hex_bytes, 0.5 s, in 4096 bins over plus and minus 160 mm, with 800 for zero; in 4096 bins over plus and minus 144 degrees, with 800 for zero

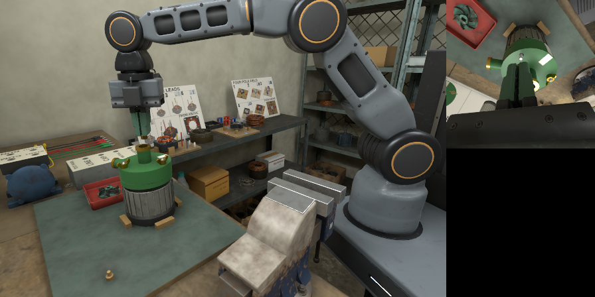R -177 141 525, 0 100 0, 100 0 4, 2. Base. Camera 1259, -1 34 94, 100 2 0

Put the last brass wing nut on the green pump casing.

8187EA813800800800F77800800800
